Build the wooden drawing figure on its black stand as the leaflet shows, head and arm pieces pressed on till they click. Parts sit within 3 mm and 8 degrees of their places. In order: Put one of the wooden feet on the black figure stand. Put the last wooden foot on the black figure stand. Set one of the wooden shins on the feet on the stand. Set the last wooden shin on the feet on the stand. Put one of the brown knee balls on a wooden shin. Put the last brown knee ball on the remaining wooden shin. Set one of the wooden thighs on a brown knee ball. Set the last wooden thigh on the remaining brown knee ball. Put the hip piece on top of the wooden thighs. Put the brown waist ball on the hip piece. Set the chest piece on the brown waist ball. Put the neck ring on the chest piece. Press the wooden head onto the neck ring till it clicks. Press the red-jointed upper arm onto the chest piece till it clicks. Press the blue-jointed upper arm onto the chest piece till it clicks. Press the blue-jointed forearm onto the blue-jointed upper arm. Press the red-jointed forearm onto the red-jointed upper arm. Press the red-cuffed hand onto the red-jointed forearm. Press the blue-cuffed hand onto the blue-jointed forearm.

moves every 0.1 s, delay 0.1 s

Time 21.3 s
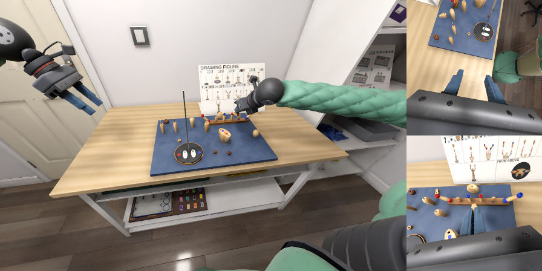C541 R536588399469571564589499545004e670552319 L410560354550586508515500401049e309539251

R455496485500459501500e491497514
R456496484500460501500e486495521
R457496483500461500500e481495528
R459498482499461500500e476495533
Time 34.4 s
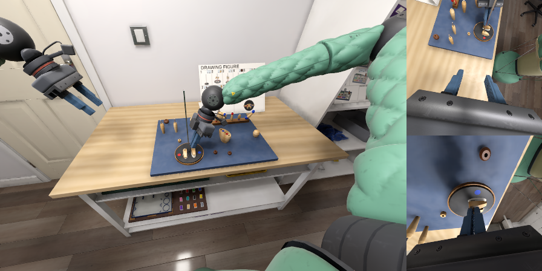C541 R486608358462590480542497409004e624511357 L410560354550586508515500401049e309539250

hold
hold
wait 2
R501496500501500501500
R501495500501501501500
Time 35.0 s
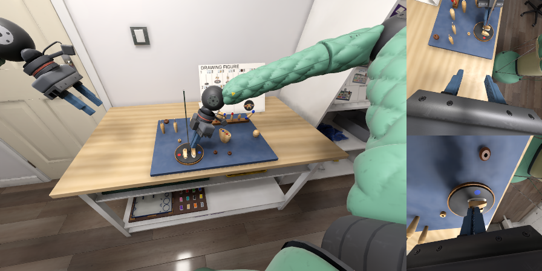C541 R486607358462590480542497409004e624511357 L410560354550586508515500401049e309539251

R501496499501502501500
R500498499501502501500
R500499500501501501500
hold
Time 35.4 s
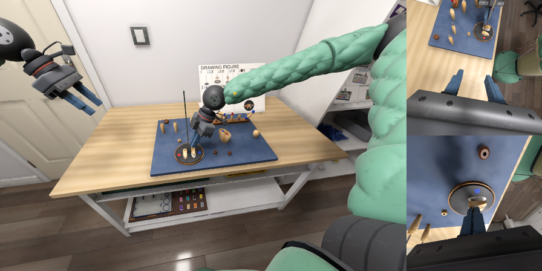C541 R486606358460590482540500408004e625511356 L410560354550586508515500401049e309539251

R501499499
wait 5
R501500499500501501500
R501502499
R501503499
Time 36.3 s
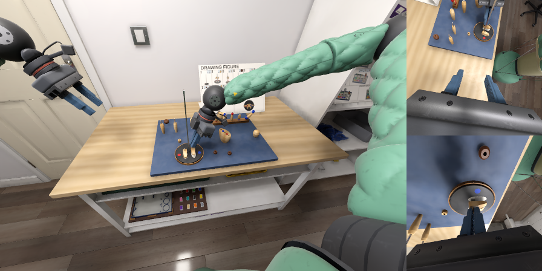C541 R486607358460590483540500408004e625511356 L410560354550586508515500401049e309539251

R501503499
R501503499
R501503499
R501503499
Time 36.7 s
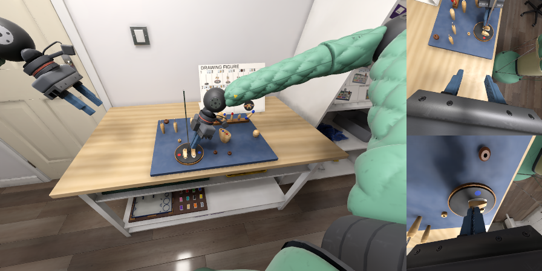C541 R486608358459590483539500408004e625512356 L410560354550586508515500401049e309539251

R501502499
R500501499
hold
R501500499
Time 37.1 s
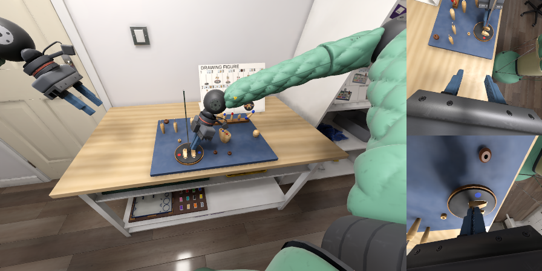C541 R486610358459590483539500408004e625512357 L410560354550586508515500401049e309539251

hold
hold
R501499499500500499510
R501499499500500499506
hold
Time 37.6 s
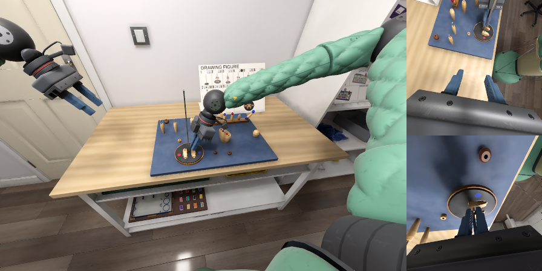C541 R486610358460590483539500408014e625512357 L410560354550586508515500401049e309539251

hold
hold
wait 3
R506494502
R512487505501499500503
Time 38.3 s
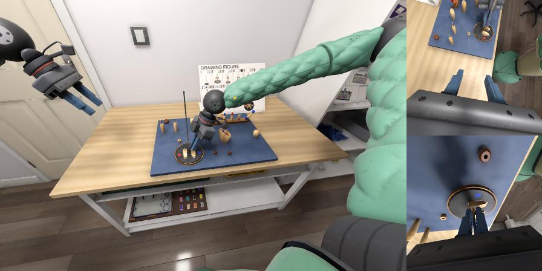C541 R486610358460590483539500408010e624512357 L410560354550586508515500401049e309539251

R522477510502494498500
R528472515503487495509
R524477519506477491500e498492498
R517486520509469488506e479484508
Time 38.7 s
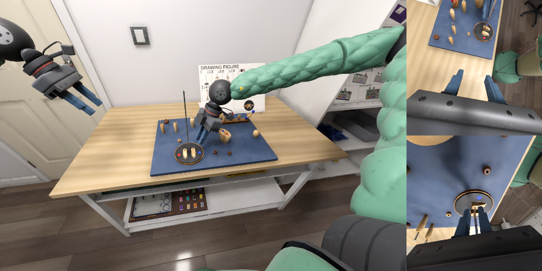C541 R494602362465592482548501412019e632512351 L410560354550586508515500401049e309539251

R512489521511465487500
R510489521513464488505
R508489522516463490500
R504490521517464493500e480489507
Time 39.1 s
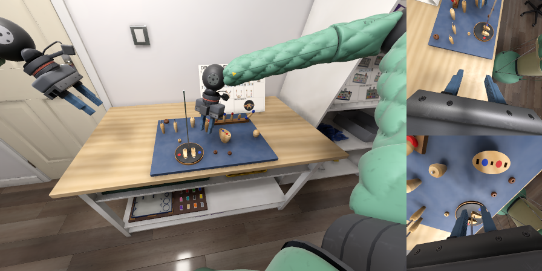C541 R501596371490598486584501446030e625505354 L410560354550586508515500401049e309539251

R498491520517464495500e482489506
R492491519518463497503e485492505
R486492518518464500500e490498505
R482492517517464502500e495503504
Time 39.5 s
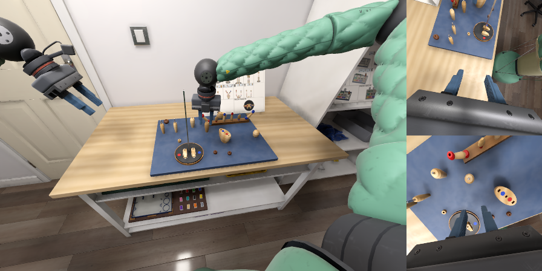C541 R500593381499600509600501499033e619501355 L410560354550586508515500401049e309539251

R479492515517465505500e500507503
R476492514516464507500e505514504
R476491512515465509500e510518503
R475492512513464512500e514523502
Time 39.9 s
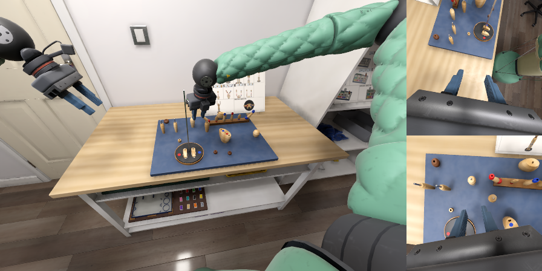C541 R490590388483594529586500551033e620502355 L410560354550586508515500401049e309539251

R474491511511465514500e516527502
R475492509510466515500e514531504
R476493507508467515500e510533506
R478495506505470514500e505535509
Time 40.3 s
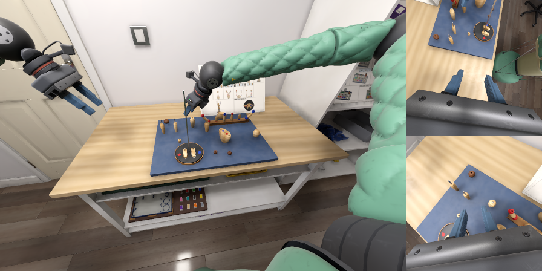C541 R479586393451583527548500588033e627512355 L410560354550586508515500401049e309539251

R479503505503476512500e498533512
R480512504501484509500
R484515502500491506500
R491513500
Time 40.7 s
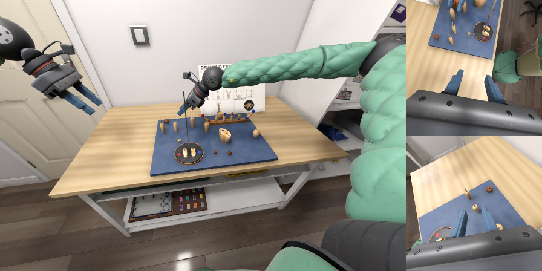C541 R469588395431572510513499599033e627524359 L410560354550586508515500401049e309539251

R497506499
R499501498
hold
hold
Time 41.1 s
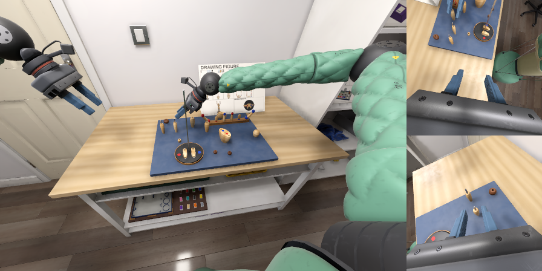C541 R467592395429570508511500599033e626527361 L410560353550586508515500401049e309538250

hold
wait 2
R499504500
R497511500
R494520500
